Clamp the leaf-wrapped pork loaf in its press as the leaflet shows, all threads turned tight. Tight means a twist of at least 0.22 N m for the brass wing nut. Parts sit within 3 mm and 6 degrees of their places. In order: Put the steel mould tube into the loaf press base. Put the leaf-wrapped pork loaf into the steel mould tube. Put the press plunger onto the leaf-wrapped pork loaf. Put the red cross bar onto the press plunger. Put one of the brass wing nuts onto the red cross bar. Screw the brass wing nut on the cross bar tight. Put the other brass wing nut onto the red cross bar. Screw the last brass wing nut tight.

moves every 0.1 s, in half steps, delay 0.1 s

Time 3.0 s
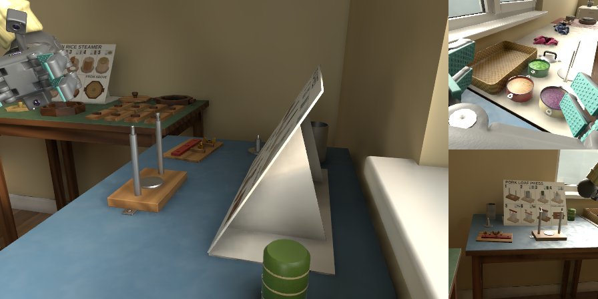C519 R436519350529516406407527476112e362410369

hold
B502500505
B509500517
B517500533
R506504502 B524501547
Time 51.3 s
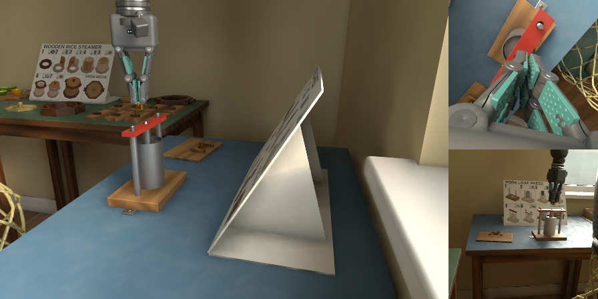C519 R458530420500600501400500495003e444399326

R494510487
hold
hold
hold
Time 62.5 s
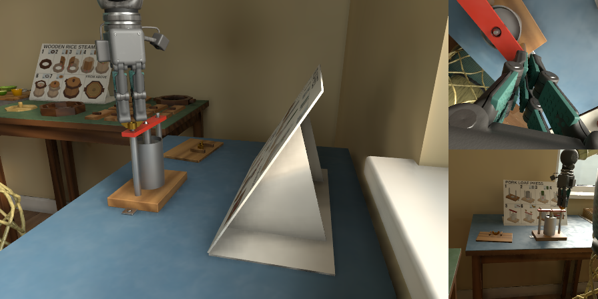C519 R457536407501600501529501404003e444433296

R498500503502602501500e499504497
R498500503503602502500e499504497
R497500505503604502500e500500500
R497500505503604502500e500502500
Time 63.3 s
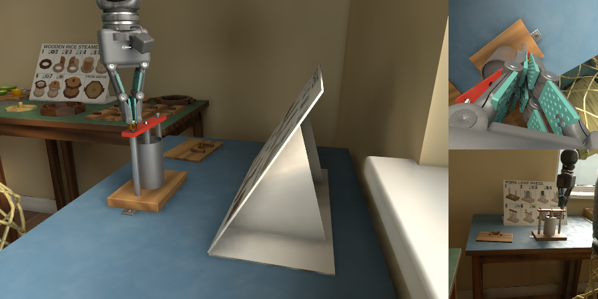C519 R457536407502600500405502468003e444432297

R498500506505602503500
R498500506504602500500e498502496
R498500506504604500500e497504493
R500500507504604500500e499506494
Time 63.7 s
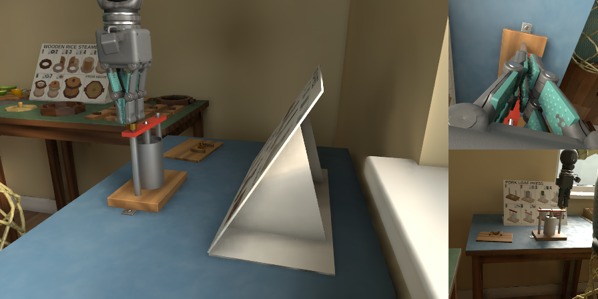C519 R457536407501600500410501543003e444432297

R501500506504602500500e498502496
R501500506503602499500e499504494
R501500506503602499500
R501500506503604499500e499500497
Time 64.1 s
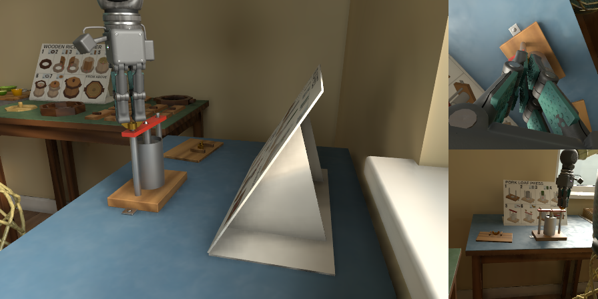C519 R457536407500600500465500594003e444432297

R501500506503604499500e499504497
R501500506503602499500e499504497
R502500504503602499500e498500499
R501500503503604499500e498500499
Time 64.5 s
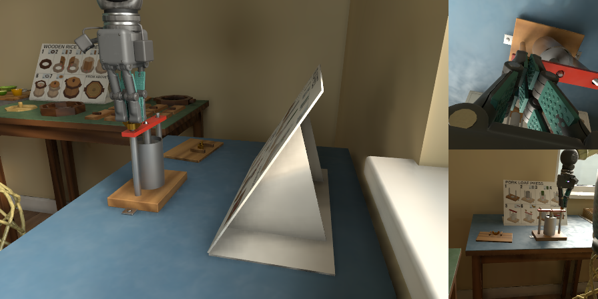C519 R457536407501600501540499592003e444432297

R501500503502604501500e500500500
R501500503502602501500e500500500
R501500503502592501540
R501500503502556501540e499502497
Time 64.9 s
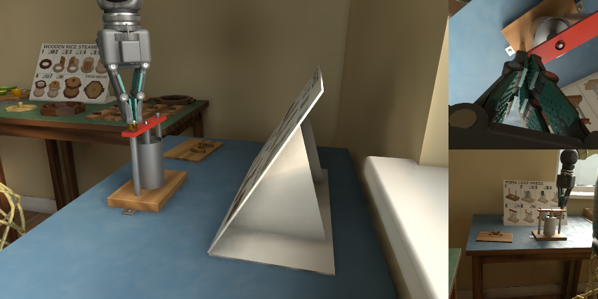C519 R457536408501600501592499539003e444432297

R499500502502520501540
R500500500502502501529
hold
hold
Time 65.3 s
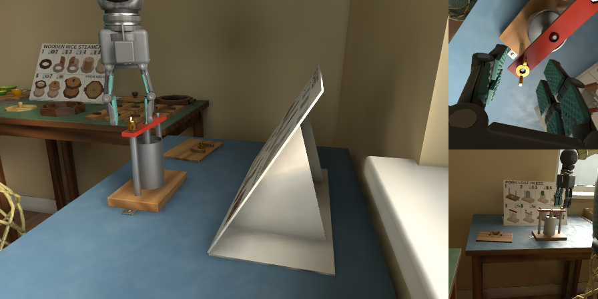C519 R457536408501600502597499523050e444432297

hold
hold
R500500500500494500500
R500500500499458497500e500500500
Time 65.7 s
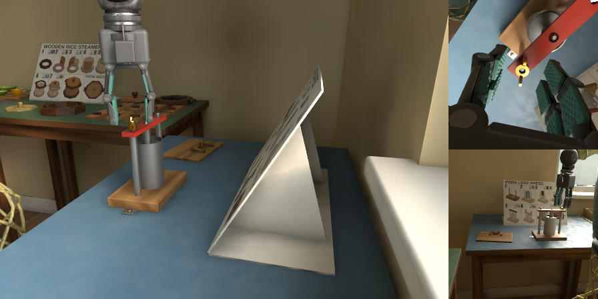C519 R457536408501600502597499524050e444432297

R499500502499418497500e500502500
R497500501498402499500e500502500
R500500500498400499500
R500498500498398499500e500500500
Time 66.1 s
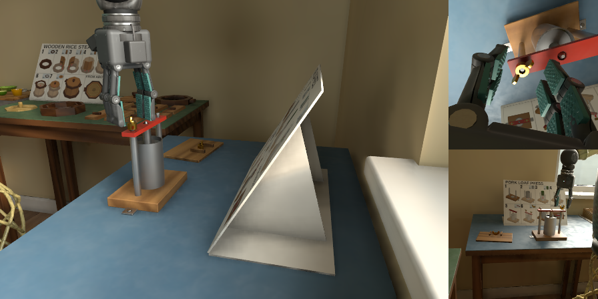C519 R457536408501600501567498574050e444432297

R500498500498398499500
R500500500498400499500e501504498
R502500501498398499500
R500502500500398500500e499504497
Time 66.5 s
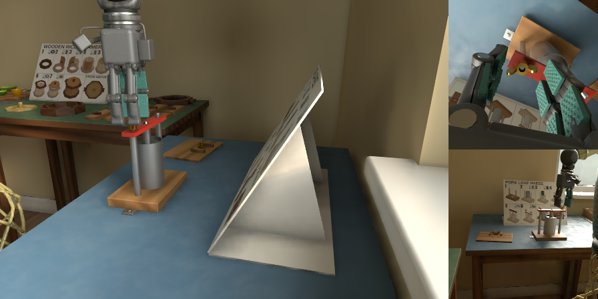C519 R457536408501600501496499600050e444432297

R499500502500398500500e499506494
R500500500499400497500
R500498500499400497500e499498502
R499498502498398499500e500502500
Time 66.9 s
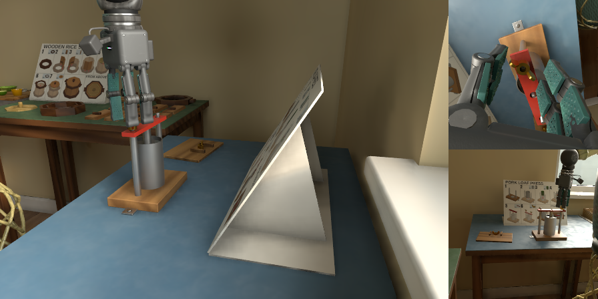C519 R457536408501600502428500569050e444432296

R499500502498398499500e501504498
R500500500498398499500e501502498
R500500500498400499500
R500500500498400499500e500498500
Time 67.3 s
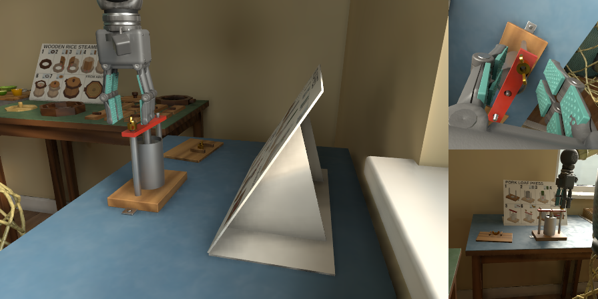C519 R457536408501600501400501499050e444433296

R500498500499398497500e498504496
R500500500501398498500e498504496
R500500500500398500500e500502500
R499500502498398499500e501504498
